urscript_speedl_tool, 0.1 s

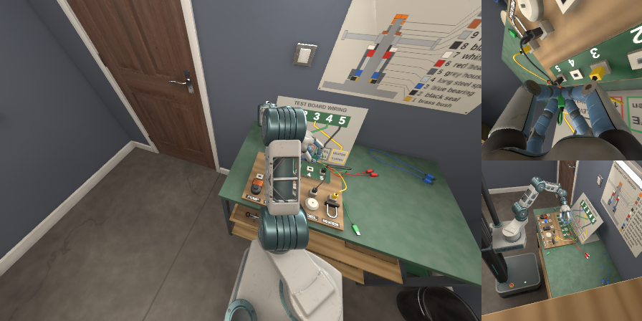R 334 581 468, 64 73 -23, 18 15 97, 17, tips 0 -17 156, 13 0 154, 0 20 157, -21 0 157. Base. Head 20 52. Camera 706, 0 79 61, 100 0 0

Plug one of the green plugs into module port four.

speedl(in_tool([0.009, 0.002, 0.010, 0.01, 0.09, 1.28]), a=5)
rq_move(251)
set_thumb([0.000, 0.000, 0.000])
set_index([0.000, 0.000, 0.000])
set_middle([0.000, 0.000, 0.000])
set_ring([0.000, 0.000, 0.000])
set_base([0.000, 0.000, 0.00])
set_head([0.00, 0.00])
